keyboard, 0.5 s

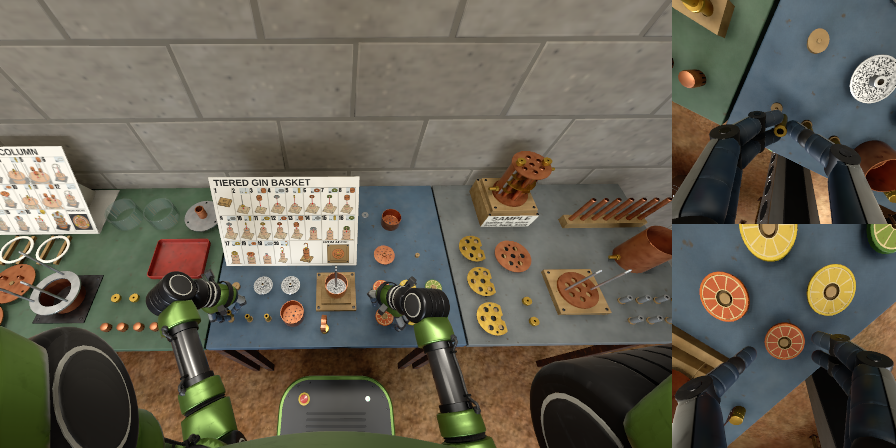R 142 865 242, 1 100 -1, 72 -1 -69, 60, tips 0 -39 145, 12 38 147, -12 38 147. L -295 851 240, -5 100 -2, 90 5 44, 2, tips 0 10 145, 12 -9 146, -12 -10 146. Base. Head 0 58. Camera 912, 0 85 53, 100 0 0

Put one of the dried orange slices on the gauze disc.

L> d92 r54 w23 x2
